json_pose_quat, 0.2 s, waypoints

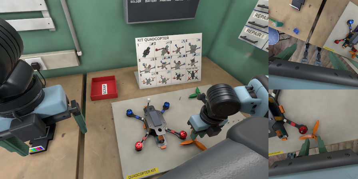R 281 -364 892, 0 0 -100, -19 -98 0, 26. L 360 68 1097, 0 0 -100, 0 -100 0, 110. Base. Head -25 43. Camera 163 -35 1369, 66 -31 -68, -42 -91 0
{"right": {"position": [0.281, -0.364, 0.892], "rotation": [0.001, 0.995, -0.097, 0.001], "gripper": 0.026}, "left": {"position": [0.360, 0.068, 1.097], "rotation": [0.000, 1.000, 0.001, 0.001], "gripper": 0.110}, "base": [0.000, 0.000, 0.000], "head": [-0.435, 0.752]}

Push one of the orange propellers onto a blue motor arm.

{"right": {"position": [0.281, -0.364, 0.890], "rotation": [0.000, 0.995, -0.098, 0.001]}, "left": {"position": [0.359, 0.068, 1.097]}}
